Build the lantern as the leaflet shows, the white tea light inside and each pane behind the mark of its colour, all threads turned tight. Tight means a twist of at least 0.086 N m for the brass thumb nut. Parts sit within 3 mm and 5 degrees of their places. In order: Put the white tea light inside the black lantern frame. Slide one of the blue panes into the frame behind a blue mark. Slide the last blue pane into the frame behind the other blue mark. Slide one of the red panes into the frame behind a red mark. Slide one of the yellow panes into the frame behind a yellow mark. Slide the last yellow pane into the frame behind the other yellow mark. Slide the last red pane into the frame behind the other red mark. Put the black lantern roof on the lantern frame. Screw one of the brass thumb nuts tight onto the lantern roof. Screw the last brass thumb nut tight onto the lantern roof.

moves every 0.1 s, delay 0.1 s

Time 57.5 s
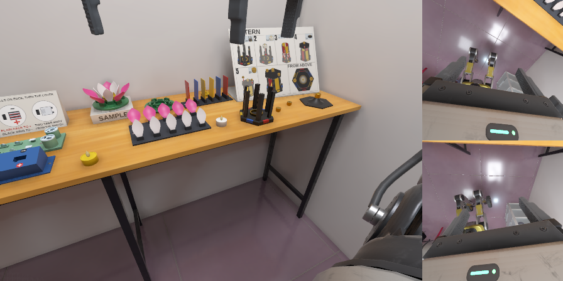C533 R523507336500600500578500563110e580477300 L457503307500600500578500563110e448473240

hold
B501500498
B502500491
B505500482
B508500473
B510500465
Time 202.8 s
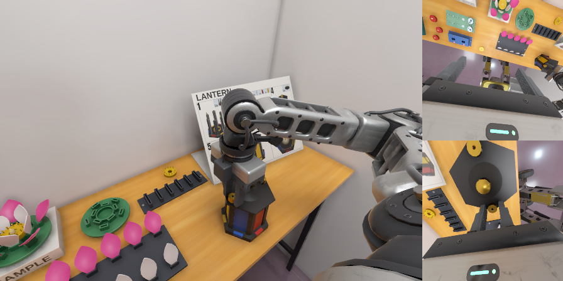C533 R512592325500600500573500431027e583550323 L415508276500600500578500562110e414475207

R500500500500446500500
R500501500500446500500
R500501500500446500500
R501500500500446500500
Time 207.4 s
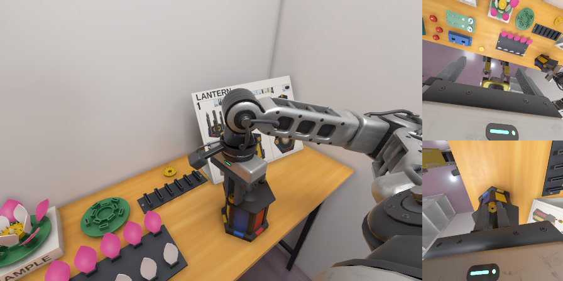C533 R513592325500600500446500584018e583551323 L415508276500600500578500562110e414475207

R499501500500511500510
hold
hold
hold
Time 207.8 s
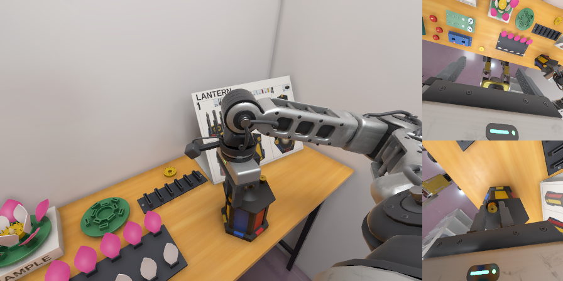C533 R512592325500600500472500596028e583552323 L415508276500600500578500562110e414475207

R500500500500496500500
R500500500500477500500
R500500500500457500500
R500499500500447500500
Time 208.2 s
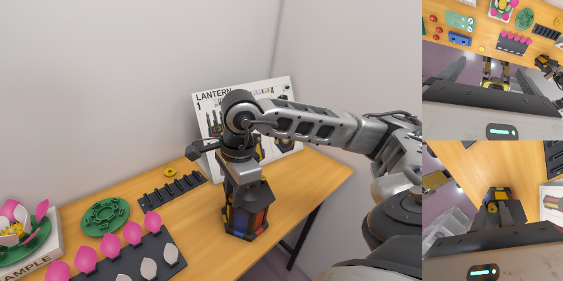C533 R512592325500600500450500587028e583552323 L415508276500600500578500562110e414475207

R500499500500445500500
R500500500500445500500
R500500500500445500500
R500500500500445500500
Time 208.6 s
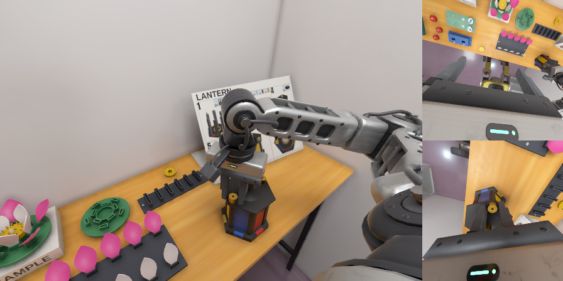C533 R512592325500600500405500532028e583551323 L415508276500600500578500562110e414475207

R500500500500445500500
R500500500500445500500
R500500500500445500500
R500500500500445500500
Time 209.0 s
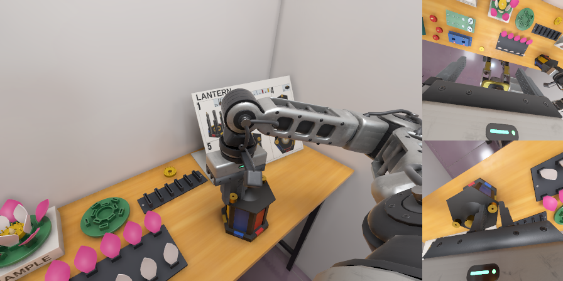C533 R512592325500600500417500444028e583551323 L415508276500600500578500562110e414475207

R500500500500445500500
R500500500500445500500
R500500500500445500500
R500500500500445500500e502496500
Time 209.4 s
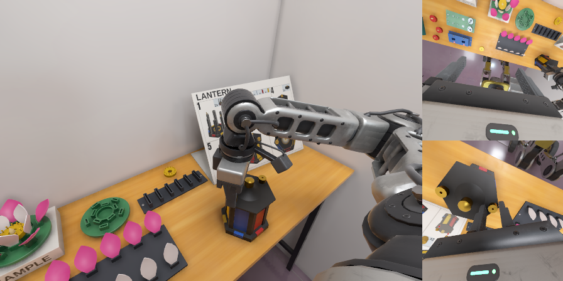C533 R512592325500600500485500401028e583551323 L415508276500600500578500562110e414475207

R500500500500445500500
R500500500500445500500
R500500500500445500500
R500499500500445500500
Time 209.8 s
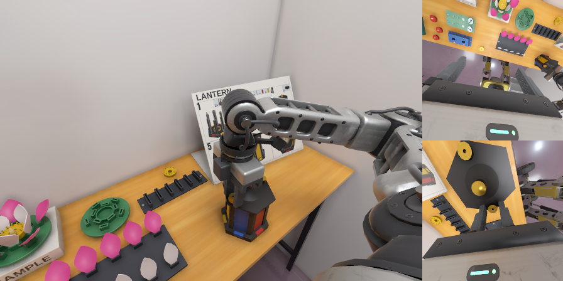C533 R512592325500600500563500422028e584550323 L415508276500600500578500562110e414475207

R500499500500445500500
R500500500500445500500
R500500500500445500500
R500500501500445500500
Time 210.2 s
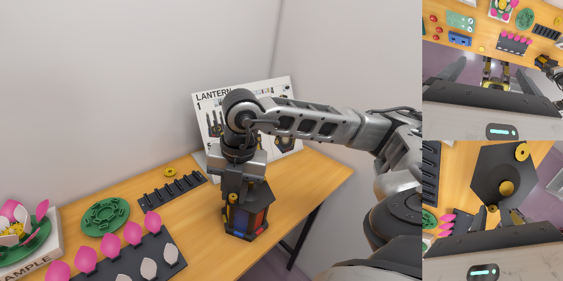C533 R512592325500600500599500483028e584549323 L415508276500600500578500562110e414475207

R500500501500445500500
R500500500500445500500
R500500500500449500500
R500500500500468500500
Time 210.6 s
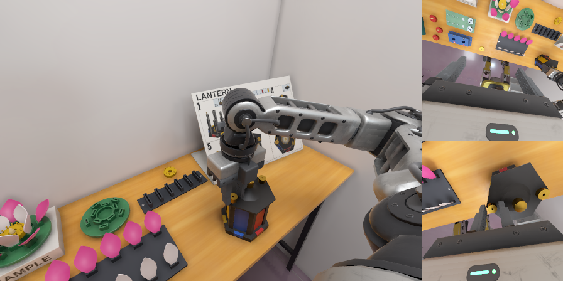C533 R512592325500600500573501568028e584549323 L415508276500600500578500562110e414475207

hold
hold
R500500500500500500472
hold
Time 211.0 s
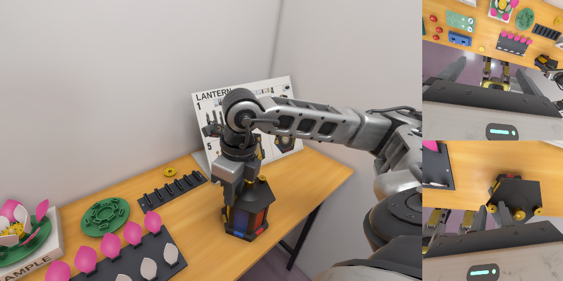C533 R512592325500600500559501581028e584549323 L415508276500600500578500562110e414475207

hold
hold
hold
hold
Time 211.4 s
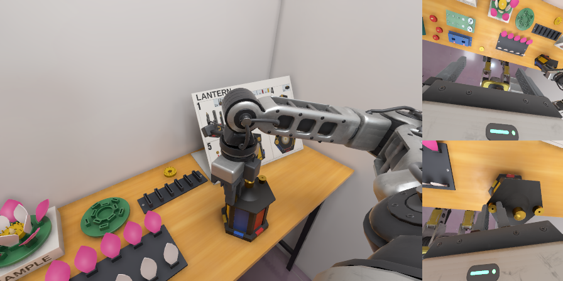C533 R512592325500600499559501581018e584549323 L415508276500600500578500562110e414475207

R501500500500523500500
R501500500500546500500
R500500500500554499500
R500500500500555499500
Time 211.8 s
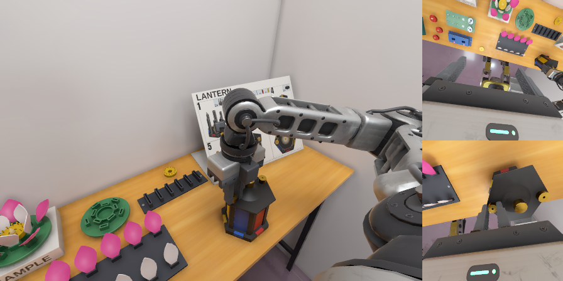C533 R512592325500600500587501549018e584549323 L415508276500600500578500562110e414475207

R500500500500556500500
R500500500500555500500e501497500
R500500500500555500500
R500500500500555500500
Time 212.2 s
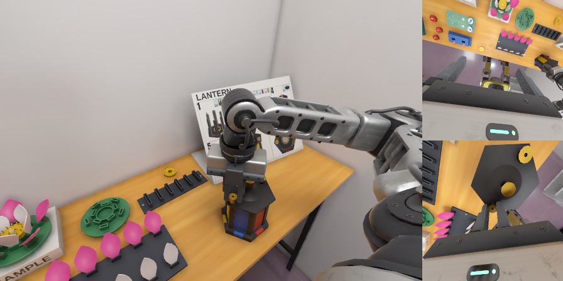C533 R512592325500600500591500459018e583549323 L415508276500600500578500562110e414475207

R500500500500555500500
R500500500500555500500
R500500500500555500500
R500500500500555500500
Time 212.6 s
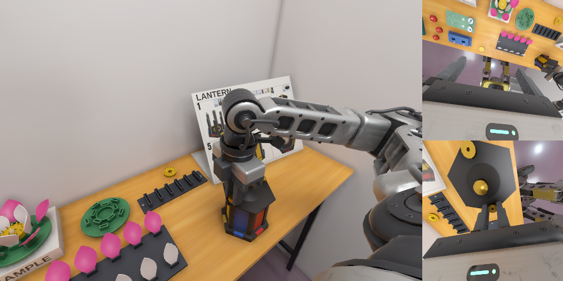C533 R512592325500600500532500405018e583550323 L415508276500600500578500562110e414475207

R500501500500555500500
R500501501500555500500
R500501501500555500500
R500501501500556500500
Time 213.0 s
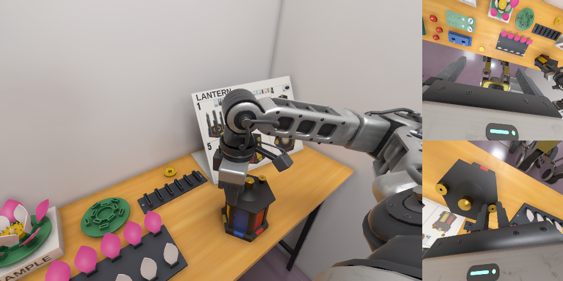C533 R512592325500600500452500412018e583550323 L415508276500600500578500562110e414475207

R500501501500556500500
R500501501500555500500
R500501501500555500500
R500501501500555500500
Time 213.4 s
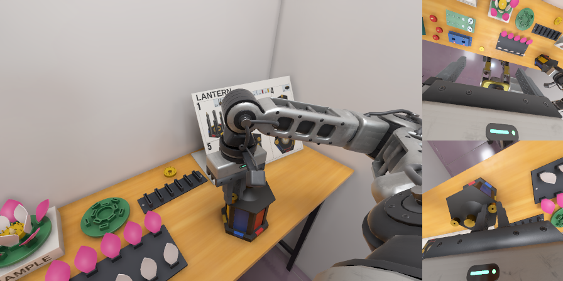C533 R512592325500600500406500466018e583551323 L415508276500600500578500562110e414475207

R500501501500555500500
R500501501500555500500e502498500
R500501501500556500500
R500501501500556500500
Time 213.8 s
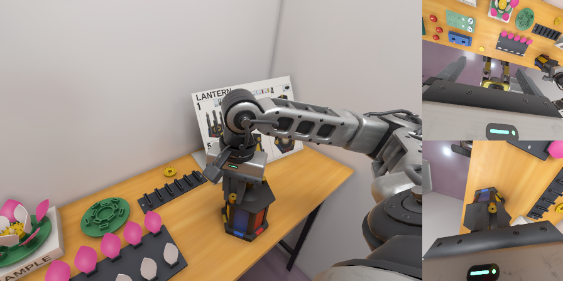C533 R512592325500600500417500555018e583551323 L415508276500600500578500562110e414475207

R501501501500555500500
R501501501500551500500
R501501501500532500500
R501501501500512500510
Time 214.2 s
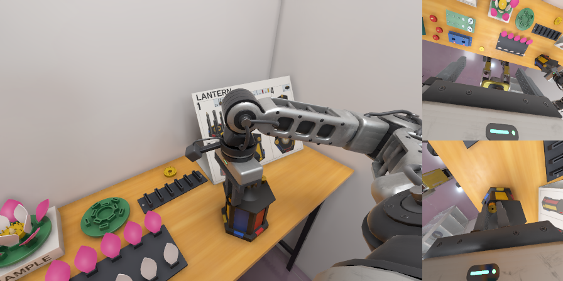C533 R512592325500600500470500595018e583551323 L415508276500600500578500562110e414475207

hold
hold
hold
R499500499500496500500
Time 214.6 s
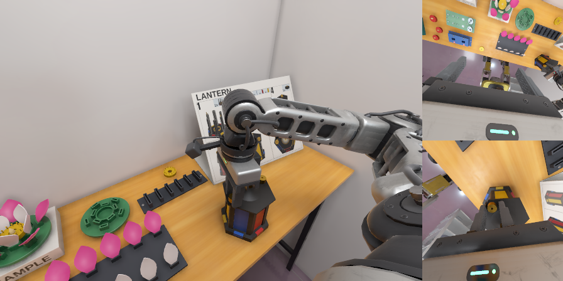C533 R513592325500600500472500596028e583551323 L415508276500600500578500562110e414475207

R500500500500478500500
R500500500500458500500
R500500500500449500500
R500500500500448500500
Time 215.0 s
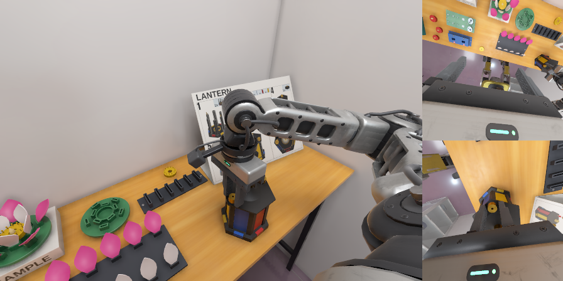C533 R512592325500600500428500570028e583551323 L415508276500600500578500562110e414475207

R500500500500447500500
R500500500500447500500
R500500500500447500500
R500500500500447500500
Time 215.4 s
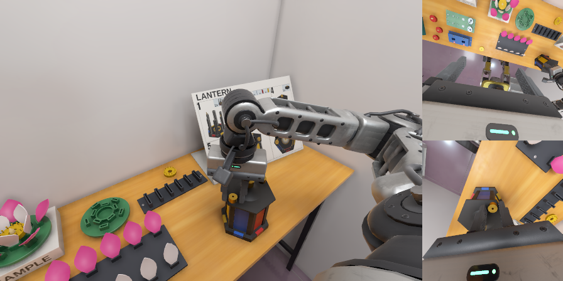C533 R512592325500600500400500498028e583551323 L415508276500600500578500562110e414475207

R500500500500448500500
R500500500500448500500
R500500500500447500500
R500500500500447500500
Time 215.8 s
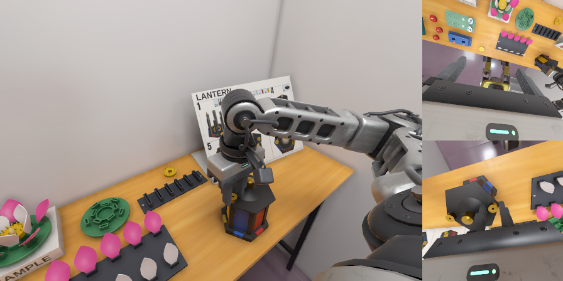C533 R512592325500600500431500428028e583551323 L415508276500600500578500562110e414475207

R500500500500447500500
R500500500500447501500
R500500500500448501500
R500500500500448500500
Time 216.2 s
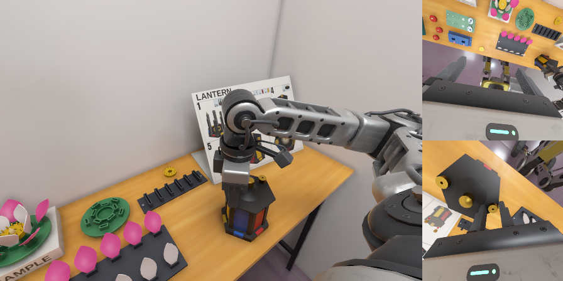C533 R513592325500600500503500400028e584550323 L415508276500600500578500562110e414475207

R500500500500447500500e499495501
R500500500500447500500
R500500500500447500500
R500500500500447500500
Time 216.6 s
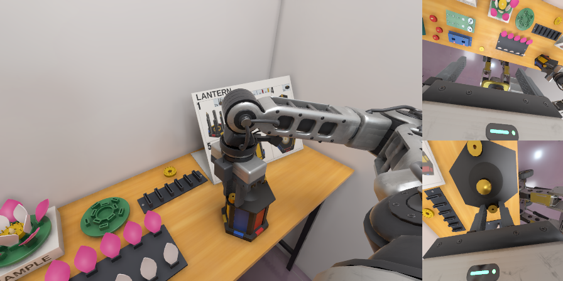C533 R512592325500600500573500432028e584549323 L415507276500600500578500562110e414475207

R500500500500448500500
R500500500500448500500
R500500500500447500500
R500500500500447500500
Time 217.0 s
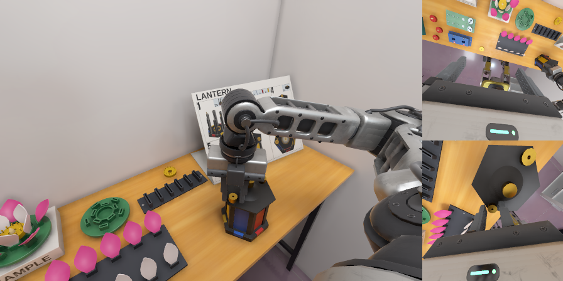C533 R512592325500600500600500504028e584549323 L415507276500600500578500562110e414475207

R500500500500447500500
R500500500500447500500
R500500500500448500500
R500500500500451500500
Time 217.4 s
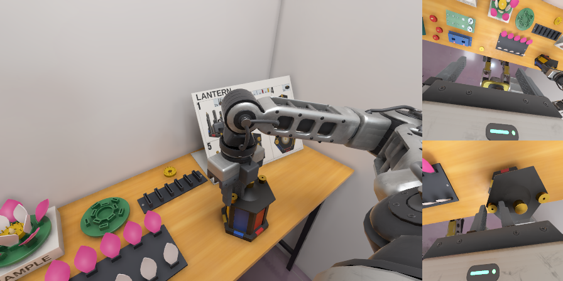C533 R512592325500600500567500574028e583549323 L415507276500600500578500562110e414475207

R500500500500469500500
R500500500500489500500
hold
R500500500500500500472
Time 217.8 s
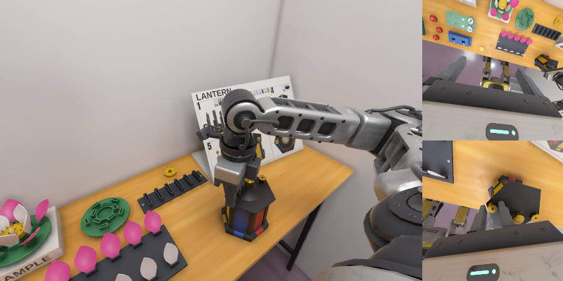C533 R512592325500600500544500590028e583549323 L415507276500600500578500562110e414475207

hold
hold
hold
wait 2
R500500501500522500500
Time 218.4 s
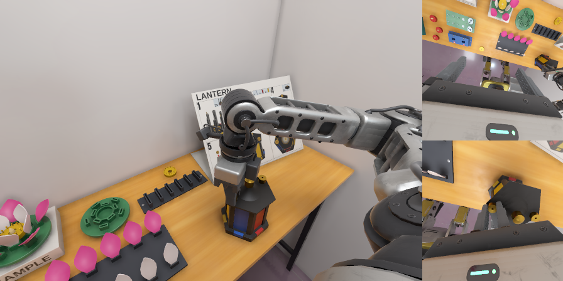C533 R512592325500600500544500590018e583549323 L415507276500600500578500562110e414475207

R500500501500543500500
R500500501500550500500
R500500501500551500500
R500500500500552500500
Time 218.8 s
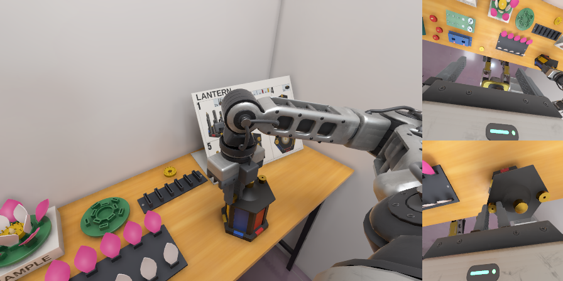C533 R512592325500600500587500550018e583549323 L415507276500600500578500562110e414475207

R500501500500552500500
R501501500500551500500
R501501500500551500500
R501501500500551500500
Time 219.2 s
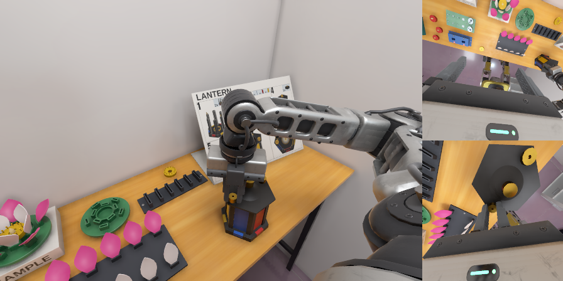C533 R512592325500600500594500465018e583550323 L415508276500600500578500562110e414475207

R501501500500551500500
R501501500500551500500
R501501500500551500500e500496500
R501501500500551500500
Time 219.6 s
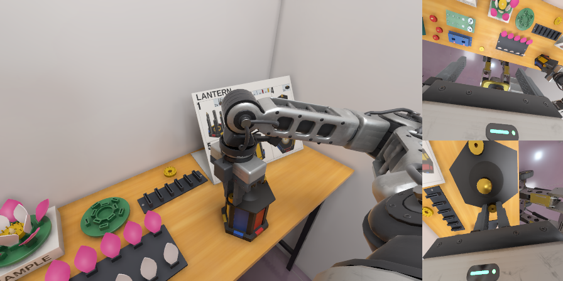C533 R512592325500600500552500415018e583550323 L415507276500600500578500562110e414475207

R501501500500552500500
R501502500500552500500
R501502500500551500500
R501502500500551500500
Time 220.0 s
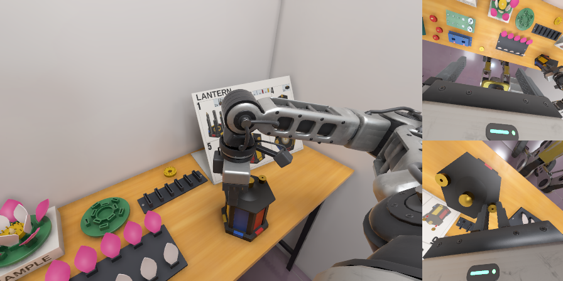C533 R512592325500600500469500405018e584550323 L415508276500600500578500562110e414475207

R501502500500551500500
R501502500500551500500
R501502500500551500500
R501502500499551500500
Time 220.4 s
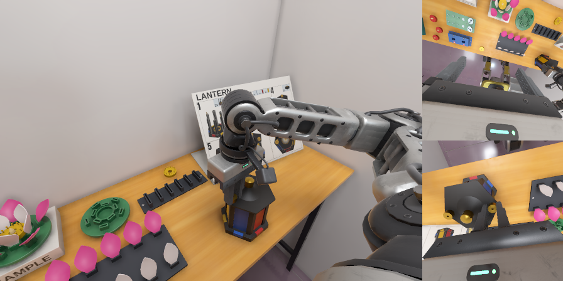C533 R512592325500600501411500453018e583550323 L415508276500600500578500562110e414475207

R501502500499550500500
R501502500500545500500
R501502500500539499500
R501502500499536500500
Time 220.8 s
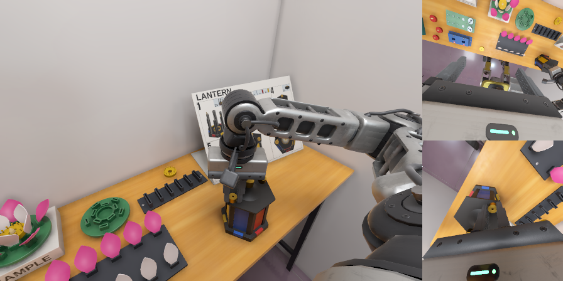C533 R512592325500600501401500512018e583551323 L415508276500600500578500562110e414475207

R501502500499533500500
R501502500500521500500
hold
R501502500500503499500
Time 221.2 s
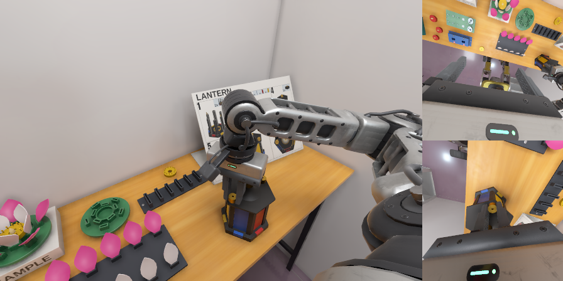C533 R512592325500600500411500547018e583551323 L415508276500600500578500562110e414475207

hold
hold
R501502499500507500500
R501502499499514500500
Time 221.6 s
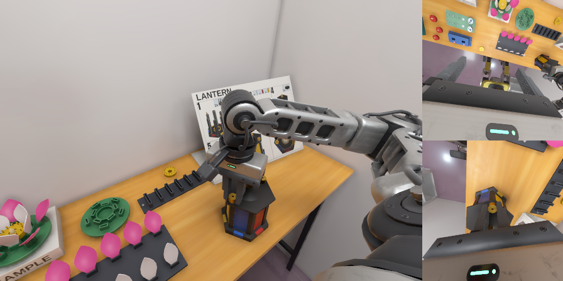C533 R512592325500600501414500551018e583551323 L415508276500600500578500562110e414475207

R501502500499517500500
R501502500500516500500
R501502500500510500500
hold
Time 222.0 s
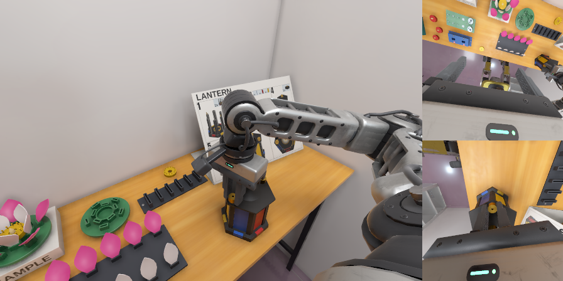C533 R512592325500600500425500566019e583551323 L415508276500600500578500562110e414475207

hold
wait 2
R500502500500501499510
hold
R500501500500500500500
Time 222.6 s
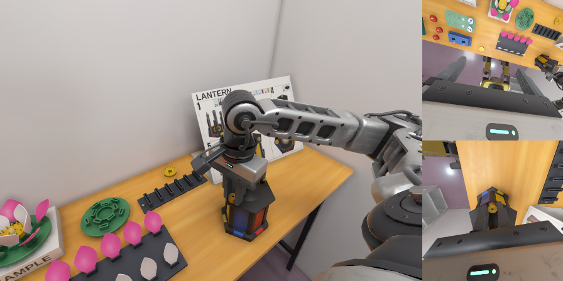C533 R512593325500600500427500568029e583552323 L415508276500600500578500562110e414475207

hold
hold
hold
R500492500
